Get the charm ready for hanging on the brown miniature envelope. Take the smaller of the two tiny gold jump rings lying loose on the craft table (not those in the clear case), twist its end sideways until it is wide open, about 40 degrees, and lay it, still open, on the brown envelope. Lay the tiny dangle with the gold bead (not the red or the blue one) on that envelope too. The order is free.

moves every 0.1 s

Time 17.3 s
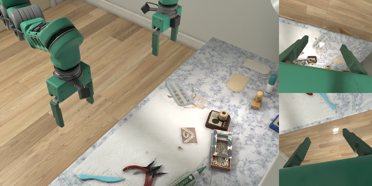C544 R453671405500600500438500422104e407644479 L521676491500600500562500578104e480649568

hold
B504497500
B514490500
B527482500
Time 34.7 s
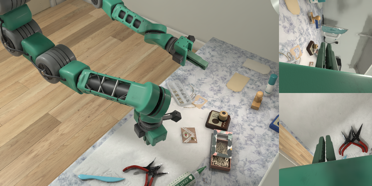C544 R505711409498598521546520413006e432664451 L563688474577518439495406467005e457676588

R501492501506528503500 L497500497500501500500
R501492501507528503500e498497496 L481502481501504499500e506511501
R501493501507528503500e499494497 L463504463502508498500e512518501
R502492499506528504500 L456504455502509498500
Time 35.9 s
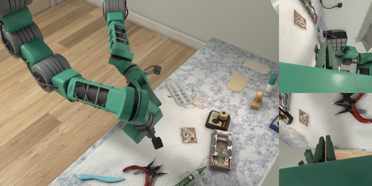C544 R508700408524590535429541443006e428672448 L514692426553517417475410465005e470685573

R502493498506526503500 L461505455502510498500
R501496499504516502500 L479506461
L500505470501503500500
R501500500500501500500 L508504479
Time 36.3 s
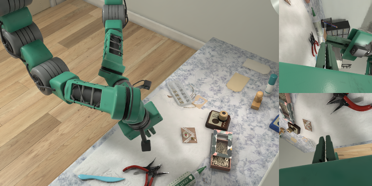C544 R508698408530589534416542464006e426675449 L503694411546517413470411466005e471685559

L508503488
L504502495
hold
hold
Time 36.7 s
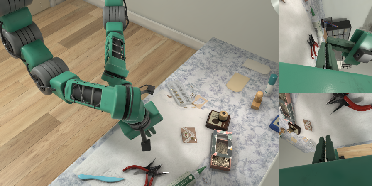C544 R508698408530589533416542465006e426675449 L506695406545518413470411466005e472685556

L501500500
hold
hold
hold
L501500498
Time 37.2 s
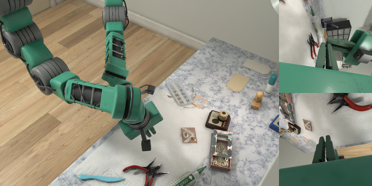C544 R508698408530589533416542465006e426675449 L506695406545518413470411466005e472685556

L501500497
L501500497
hold
L501500499
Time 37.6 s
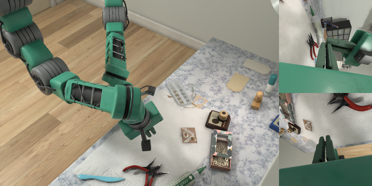C544 R508698408530589533416542464006e426675449 L506695405545518413470411466005e472685554

hold
L501500499
L500500499
L500500499
L500501499
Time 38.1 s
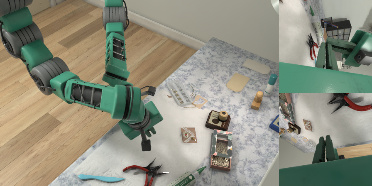C544 R508698407530589533416542465006e426675449 L507695404545518413470411466005e472685554

L501501499
L500500500
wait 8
L501501499500500500495
hold
hold
L500500500
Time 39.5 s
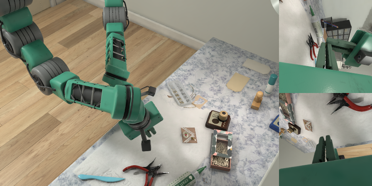C544 R508698407530589533416542465006e426675449 L507695404545518413470411466004e472685554

hold
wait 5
R500501500500500500514
R500501500500500500504
hold
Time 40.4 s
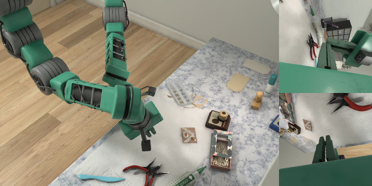C544 R508699408530589533416542465006e426675449 L507696404545518413470411466001e472685554

hold
hold
hold
hold
hold
